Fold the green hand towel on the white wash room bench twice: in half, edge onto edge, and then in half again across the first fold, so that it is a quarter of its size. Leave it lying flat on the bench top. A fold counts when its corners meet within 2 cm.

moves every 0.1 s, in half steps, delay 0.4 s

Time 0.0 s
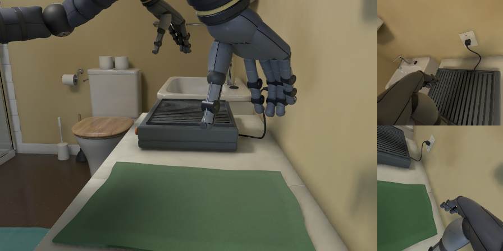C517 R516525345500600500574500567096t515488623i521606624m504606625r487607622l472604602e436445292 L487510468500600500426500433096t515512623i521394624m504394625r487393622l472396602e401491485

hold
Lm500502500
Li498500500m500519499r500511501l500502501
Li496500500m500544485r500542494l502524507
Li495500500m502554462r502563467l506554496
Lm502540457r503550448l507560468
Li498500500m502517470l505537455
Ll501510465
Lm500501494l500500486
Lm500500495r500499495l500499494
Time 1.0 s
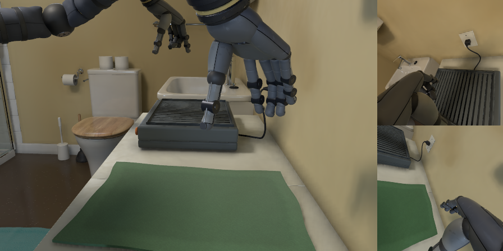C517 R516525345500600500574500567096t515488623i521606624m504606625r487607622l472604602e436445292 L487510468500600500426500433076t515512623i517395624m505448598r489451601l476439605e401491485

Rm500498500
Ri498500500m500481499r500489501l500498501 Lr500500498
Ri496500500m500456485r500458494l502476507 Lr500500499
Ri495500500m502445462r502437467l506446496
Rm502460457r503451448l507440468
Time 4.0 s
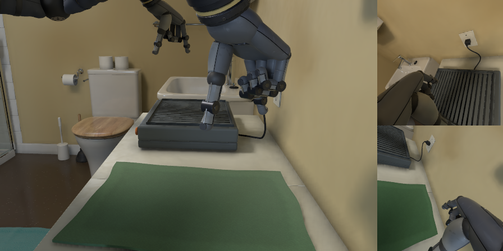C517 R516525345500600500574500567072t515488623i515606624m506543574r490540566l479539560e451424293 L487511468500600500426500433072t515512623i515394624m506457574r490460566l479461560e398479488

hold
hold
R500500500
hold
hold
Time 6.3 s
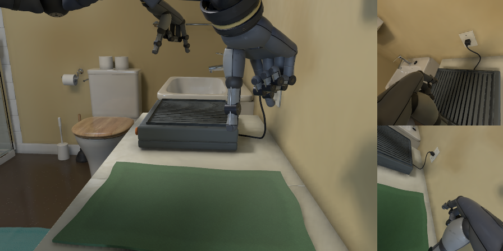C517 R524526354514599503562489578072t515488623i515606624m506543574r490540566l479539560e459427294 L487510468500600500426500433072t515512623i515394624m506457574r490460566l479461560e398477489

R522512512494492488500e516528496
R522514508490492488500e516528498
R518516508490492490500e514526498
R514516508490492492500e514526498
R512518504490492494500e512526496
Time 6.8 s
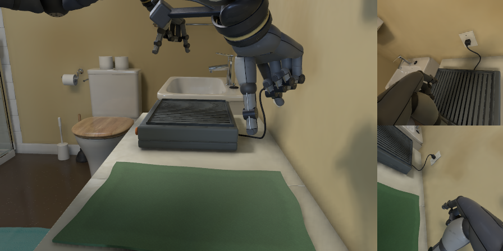C517 R530528358525597503554484582072t515488623i515606624m506543574r490540566l479539560e464431294 L487510468500600500426500433072t515512623i515394624m506457574r490460566l479461560e398477489

R510520504490492496500e512530496
R506522504488490496500e512528498
R504522504488488498500e510526498
R500522506490488500500e510526498
R496522506492488502500e510524500
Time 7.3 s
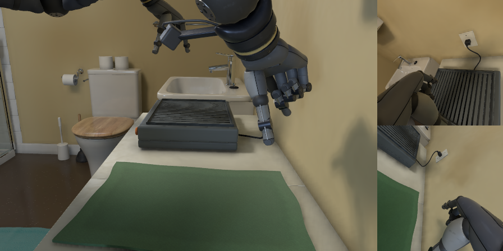C517 R535533359532595496547488587072t515488623i515606624m506543574r490540566l479539560e468438294 L487510468500600500426500433072t515512623i515394624m506457574r490460566l479461560e398477489

R494522506492488502500e508524498
R492520508494486502500e506522498
R492518510494486504500e506522498
R490518510496486504500e504522496
R490516510498484504500
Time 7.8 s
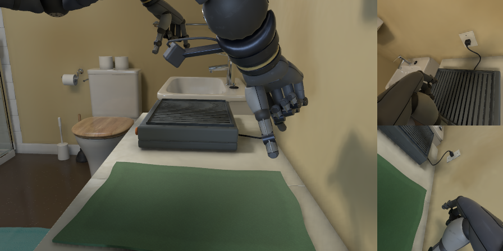C517 R535539360533594490538496593072t515488623i515606624m506543574r490540566l479539560e471445293 L487510468500600500426500433072t515512623i515394624m506457574r490460566l479461560e398477489

R488514510498484504500
R488510512500486502500e502516498
R490510512502488502500e504510502
R492508512502490502500e504510502
R492506510502490502500e502512500
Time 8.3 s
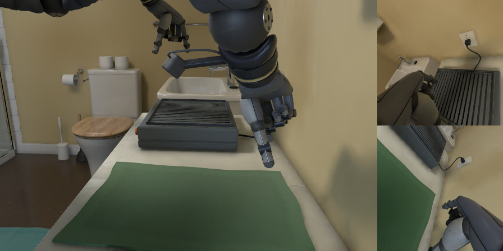C517 R532544363531595491525501597072t515488623i515606624m506543574r490540566l479539560e472452293 L487510468500600500426500433072t515512623i515394624m506457574r490460566l479461560e398477489

R492504508502490502500
R494502508502492502500
R494502506
R496502504500496500500e504500504
hold
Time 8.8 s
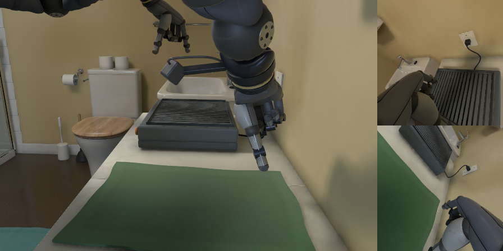C517 R530546366529595495514500599072t515488623i515606624m506543574r490540566l479539560e473456293 L487510468500600500426500433072t515512623i515394624m506457574r490460566l479461560e398477489

hold
hold
R500500500t500501500i500499500 L498500498500502500500t500499500i500501500
R502500502t500509502i500492502 L496502488500508500500t500491502i500509502
R504502502t500512501i500488501 L492508476500516498500t500488501i500512501
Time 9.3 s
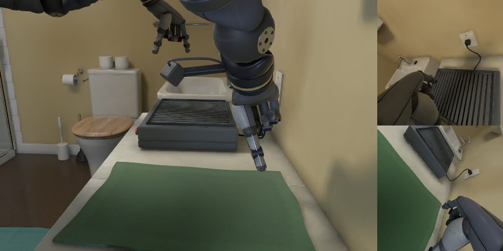C517 R529547367529596497510500599072t515488623i515606624m506543574r490540566l479539560e473457292 L487510468500600500426500433072t515512623i515394624m506457574r490460566l479461560e398477489

R506502502502500502500t500515501i500485501 L487512460500524498500t500485501i500515501
R508502502502500504500t500511500i500488500 L483514448500532498500t500489500i500512500
R508504502t500511500i500488500 L483516440500536498500t500489500i500512500
R508504502500500502500t500512500i500488500 L481518440500536498500t500488500i500512500
R510502504500500504500t500511500i500489500 L481518442500536498500t500489500i500510500
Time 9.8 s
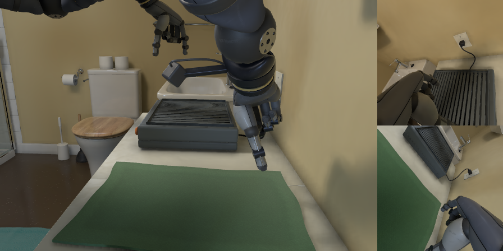C517 R530547367529596497510500599056t515498625i515595625m506543574r490540566l479539560e473458292 L486512464501600500421501439056t515502625i515406625m506457574r490460566l479461560e397478489

R508504504t500509500i500495500 L483518444500536498500t500491500i500505500
R508504502500500502500t500502500i500497500 L483518444500536498500t500498500i500503500e494512502
R508504502500500502500t500502500 L483516444500536498500t500498500e496506502
R510504502500500504500t500501499i500496499 L483518444500536496500t500497499i500506499
R508504504t500507499i500491499m500500498r500501498l500500498 L483518444500534496500t500498500i499500500
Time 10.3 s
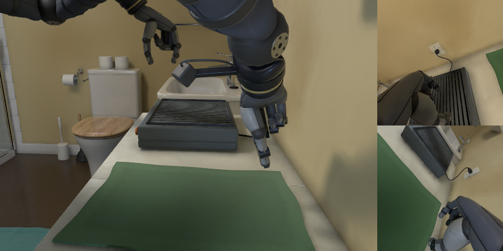C517 R532548368525597498510499599029t515516625i515576626m506543574r490540566l479539560e473466291 L481516448503600500405503469029t515484625i515424625m506457574r490460566l479461560e395483491

R508504504500500502500t500501500i500501500m500501500r500501500l501500500 L483520446500534498500
R508504504500500502500m500500501 L483518446500536498500
R508504502500500502500m500500501r500500501l500500501 L485520446502536498500
R508504502500500502500 L485520446502536498500
R508504502502500504500 L485520448502536498500
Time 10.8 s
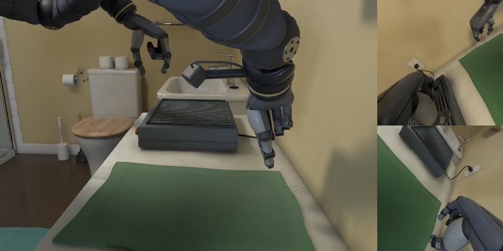C517 R534550369523597498510500599020t515521624i516569625m506543573r490540565l478539559e473475291 L477521432506600500400506502023t515480624i515427625m506457574r490460566l479461560e393486491

R508506502 L485520450502536496500
R508504504500500502500 L485522452502536496500
R506504504500500502500 L483524452500536498500e508504490
R506506504500500504500 L485524452502534498500
R508506502 L487524454502534496500
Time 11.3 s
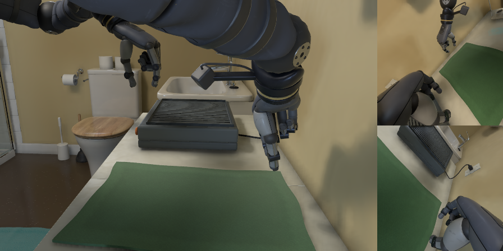C517 R536551370520598499510499599024t515520624i516574625m506544574r490541566l479539560e473483292 L473527418507600500407507535024t515480625i515426626m506457574r490460566l479461560e395489489

R508506502500498502500 L487524456502536496500
R506504502500498504500 L487526458502536498500
R506506502 L487526458504536498500
R506506502500500502500 L487528458504536498500
R506506502500500502500 L489528460504534496500
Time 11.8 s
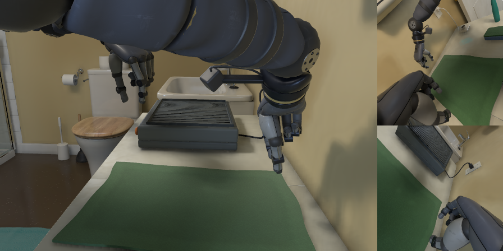C517 R538552370518598499510499600024t515520624i516574625m506544574r490541566l479539560e473488295 L469533405510599499424508564024t515480625i515426626m506457574r490460566l479461560e397491485

R506506502500500504500 L487530462502534496500
R506508502 L489530464502536498500
R506506502502500502500 L489532466504536498500
R504508502502500502500 L490532468506536496500e510522468
R504508500500500502500 L490534470504536496500e507534464
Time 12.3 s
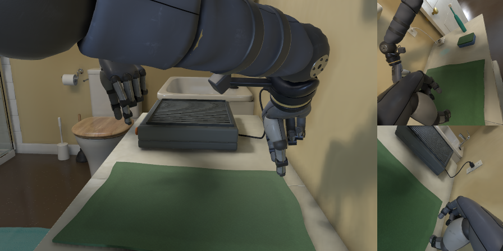C517 R540554371515599499509500600024t515520624i516574625m506544574r490541566l479539560e474492297 L466541393513599499450507586024t515480625i515425626m506457574r490460566l479461560e401493480

R504508502500500504500 L490534470504536498500e507530464
R504508502 L490534474504534498500
R504508502500500502500 L492532478504530496500
R502506500500500502500 L494528482504526496500
R500504500 L496522488504520498500
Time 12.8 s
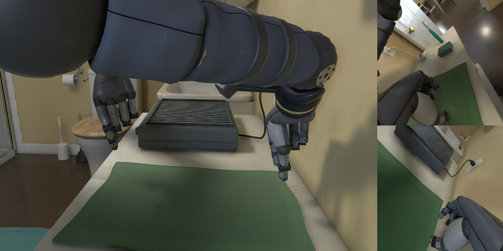C517 R541557372511599500509499600024t515520624i516574625m506544574r490541566l479539560e475496301 L463551383514599498485504599024t515480625i515425626m506457574r490460566l479461560e404501469

R500502502 L496516492502514498500e500516482
hold
R500500500 L500502500500502500500
hold
hold
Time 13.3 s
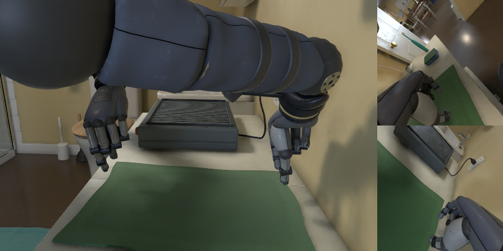C517 R542558372510600500509499600024t515520624i516574625m506544574r490541566l479539560e475498302 L462558379516599498506501600024t515480625i515425626m506457574r490460566l479461560e406503463

R500520500 L498520500
R498542500502500500500 L498542500e486532488
R496554500504500500500 L496552502e480546482
R498552500506500500500 L498552502
R500546500 L498548502
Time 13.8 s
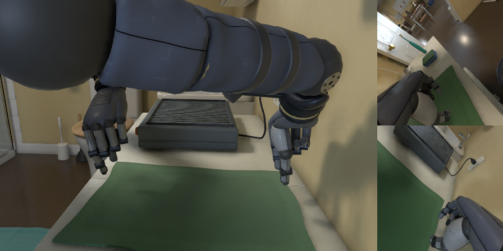C517 R542559372510599500509499600024t515520624i516574625m506543574r490541566l479539560e475498302 L461559379517599498508501600024t515480625i515425626m506457574r490460566l479461560e406505462

R500538500 L498538500
R500528502 L500528500
R500520502 L500520500
R498512500 L498510500
hold
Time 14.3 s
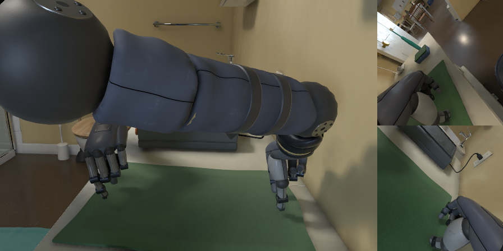C517 R542572372509600503509496600024t515520624i516574625m506544574r490541566l479539560e474505305 L461572379516599498508501600024t515480625i515425626m506457574r490460566l479461560e402514458

Lt501500500i501500500
hold
hold
R500508500i499500500 L502506502
R500506500t501505500i499496500 L502504502t500495500i500504500
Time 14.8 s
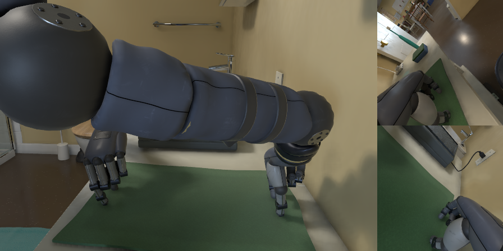C517 R542574372510599503509496600025t514519624i516574625m506544574r490541566l479539560e473507307 L461575379517599498508501600024t514481625i514426625m506457574r490460566l479461560e401515457

Lt500494500
Ri500495500 Li500505500
Rt500505500i500495500 Lt501494500i500505500
Ri500495500 Lt501495500i500505500
Rt500505500i500495500 Lt501494500i500506500
Rt501505500i501494500 Lt500494500i500506500
Rt501506500i501494500 Lt501494500i501507500
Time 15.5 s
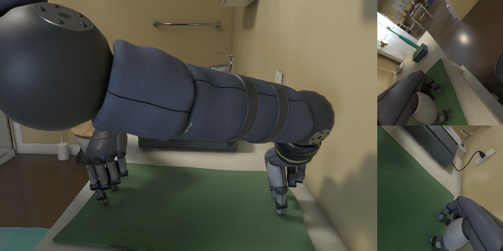C517 R542574372510599502509497600021t515521624i515571625m506543574r490541566l479539560e473507307 L461574379517599498508501600020t514477625i515428625m506457574r490460566l479461560e401515457

Rt501506500i501494500 Lt501493499i501508499
Rt501507500i500494500 Lt501492499i501509499
Rt500507499i500493499 Li501505499
Rt501503499i501492499 Lt501498499
Ri501493499 Lt502486496i502516496m500500499r500500499l500500499
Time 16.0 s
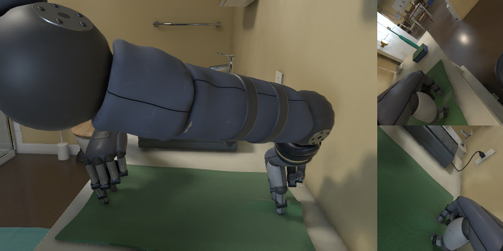C517 R542574372510599503509496600015t514524625i516564626m506543574r490541566l479539560e473507307 L461574379517599498508501600013t514472625i515432626m506457574r490460566l479461560e401515457

Ri501495500 Lt504474491i505528490m500500497r500500497l501500497
Ri500495500 Lt505467485i507534484m500500497
Ri501495500 Lt505470486i504530485m500500497r500500497l501499497
Ri501493498 Lt505479490i501520489m500500497r500500497
Rt501507499i501493498 Lt507481491m500500497r500500497l500500498
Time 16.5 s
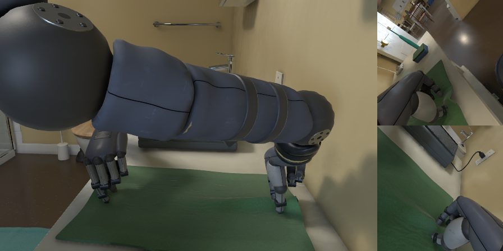C517 R542574372510599503509496600008t514527624i516556626m506543574r490541566l479539560e473507307 L461574379517599498508501600003t514466624i516439625m506457573r490460566l479461559e401515457

Rt502519495i503483493m500500498r500500498l500500498 Lt505507504i499493504m500500505r500500504l500501504
Rt504530489i505474486m500500497r500500497l501500497 Lt505503504i499495504
Rt504533487i506471483m500500497 Lt504501503i499497503
Rm500500497r500500497l501501497 L500504500t503496501i500500501
Ri506471482m500500497r500500497 Lt503494500i500502500
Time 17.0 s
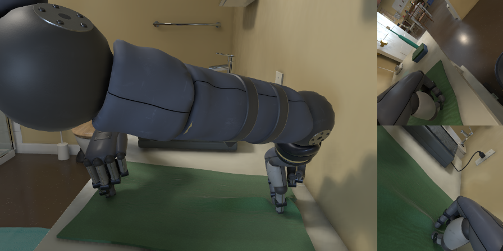C517 R542574372510599503509496600004t514527624i517549625m506543574r490541566l479539560e473507307 L461575379517599498508501600000t510456621i518450622m506457569r490460561l479460555e401515457

R502502500t505533486i507470481m500500497l500500498 L502500500t503493500
Rt505534486m500500497r500500497l500500498 Li500502500
Rm500500497l500500498 Li500504499
Rm500500497r500500497l500501498 Lt503493499i500504499
Rm500500497l500501498 Lt504480493i502514494m500500498r500499498l500500499
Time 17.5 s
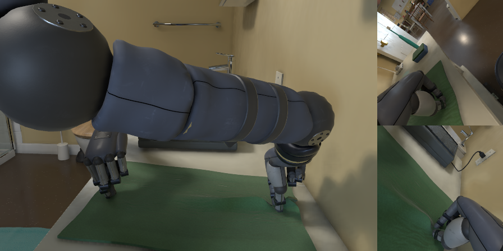C517 R542574372510599503509496600000t514532624i517547624m506544570r490541562l479540555e473507307 L461574379517599498508501600000t512459625i517450625m506457574r490460566l479461560e401515457

R500500500r499501498 L500500500r500500498
R500496500m500501498l500501499 L500494500t504496498i501501498r500500499
R500490500l500501499 L502488500t505515500i499484500m500501501r500500501
R500486502m500501499r500501499 L500484500t505524500i499478500l500500501
R500486500 L500482500i498479501
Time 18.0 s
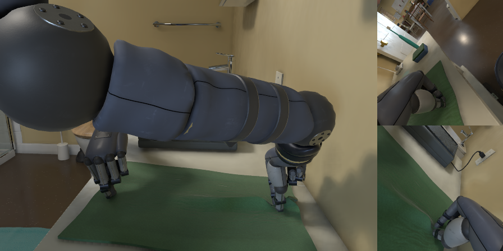C517 R542574372510599503509496600000t514534624i517548625m506544564r491540558l479541552e473507307 L461574379516599498508501600000t511456625i517449626m506456573r490460565l479461559e401515457

R500486500r500502499 L500482500t500515499i499488500
R500488500 L500484500
R500488500 L500484500
R500488500 L500488500
L498494500
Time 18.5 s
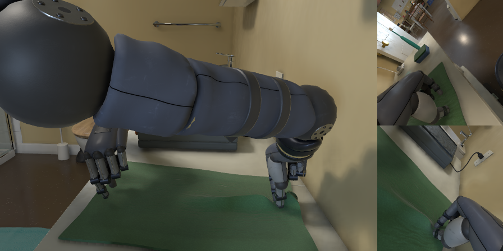C517 R542572372510599503509496600000t514534624i517548625m506545563r490542556l478542551e473506306 L461571379516599498508501600018t516476625i515428626m506457574r490460566l479461559e402514458

L498498500
hold
hold
L506514506498500500500
R498500500 L512528510496500500500
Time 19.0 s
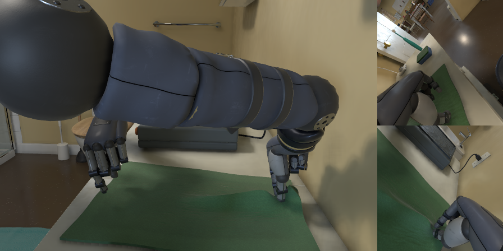C517 R542569372510599503509496600000t514534624i517548625m506545563r490543556l478542551e474505305 L461568379516599498508501600027t515482624i515424625m506457574r490460566l479461560e402513459

L512532510
L508528506498500500500
L504522502498500500500
L502516500
hold
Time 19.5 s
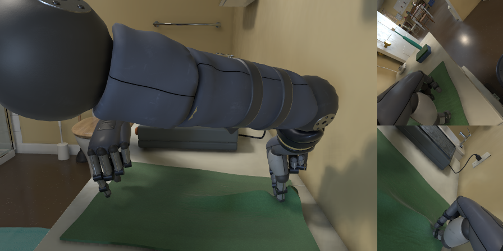C517 R542569372510599503509496600000t514534624i517548625m506545563r490543556l478542551e474505305 L462572380516599496508502600027t515482624i515424625m506457574r490460566l479461560e402514458

hold
Lt499500501
hold
Lt499496500i500504500
L500512502t499495500i500505500
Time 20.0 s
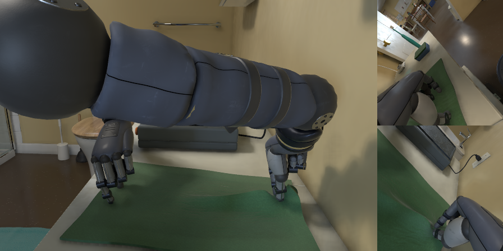C517 R542569372510599503509496600000t514534624i517548625m506545563r490543556l478542551e474505305 L463575381516599496508503600027t515483624i515424625m506457574r490460566l479461560e401516456

hold
Lt500495500i500505500
Li500505500
Lt501495500i500506500
Lt501495500i500506500
Lt501494500i500507500
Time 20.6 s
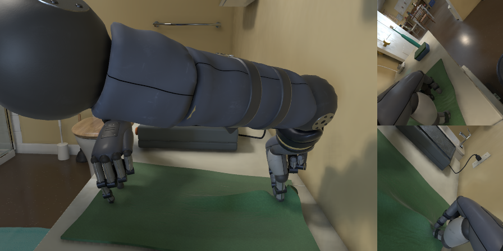C517 R542569372510599503509496600000t514534624i517548625m506545563r490543556l478542551e474505305 L463575381517599496508503600024t514481624i515427626m506457574r490460566l479461560e401516456

Lt501499500i501508500
Li501509500
Li501508499
Lt502485497i503516495m500499499r500500499l500500499
Lt503472493i505527489m500500497r500500497l501500497
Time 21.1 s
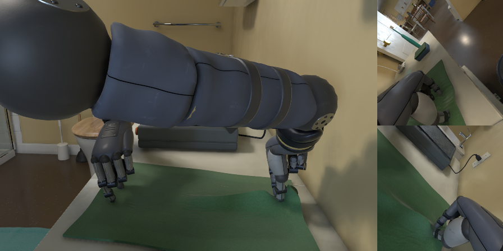C517 R542569372510599503509496600000t514534624i517548625m506545563r490543556l478542551e474505305 L463574380517598495508503600021t514480625i514431626m506457574r490460566l479461560e401516456

Lt504464488i506532484m500500497
Li503521489m500500497r500500497l501499497
Lt504477491i503519490m500500497r500500497l501500497
Lm500500497l500500498
Lt504476490i503521489m500500497r500500497l500500498
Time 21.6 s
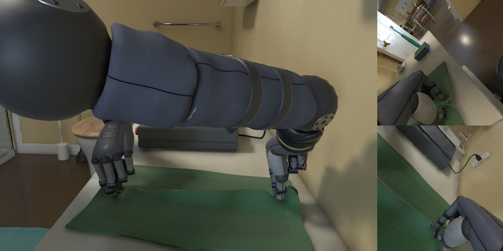C517 R542569372510599503509496600000t514534624i517548625m506545563r490543556l478542551e474505305 L464575381517599495508503600000t514467622i518449622m506457572r490460564l479461558e401516456

Lt504475490i504522489m500500497l500500498
R502498500 L498504500i504523488m500500497r499499497l500499498
R500490500 L498494500t504473490i504524488m500500497l500499498
R498480500 L498480500t505472489i505524487
R496466500 L496460496t504471488i505525486m500499498r500499499l500499499
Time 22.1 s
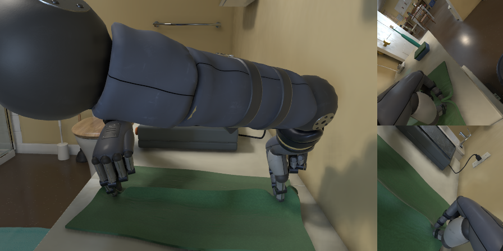C517 R542569372510599503509496600000t514534624i517548625m506545563r490543556l478542551e474505305 L463575381517599495508503600000t514466622i518450622m506456567r491460559l479461554e401516456

R496452496506500498500 L492444490500498500500t504470487i505526485e510476516
R492442492516498498500 L490432484496496500500m500499499r500499499l500499499e512472518
R488438488524498498500 L488424476492496502500r500499499
R490436486528498498500 L488420472492496502500i506527485r500498499
R490438486530496500500 L488420470492496500500
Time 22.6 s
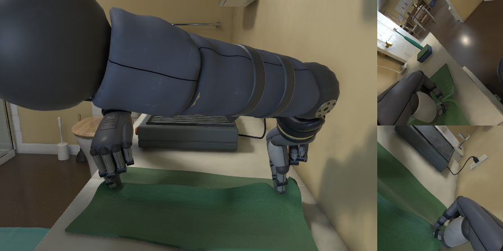C517 R542564372510599504509496599000t514534624i517548625m506545563r490543556l478542551e474502303 L463569380516599495508503600000t514466623i517450623m506456563r490459557l478459552e402515458

R490444488524496500500 L488430476492496500500t505469487
R492452492516498500500 L492440482t505468486i506527484e514468510
R496462496510500500500e494486488 L494454490i506528484e518456512
R498474500 L496468496498500500500t505468486e514466510
R498486500 L498484498t505467486
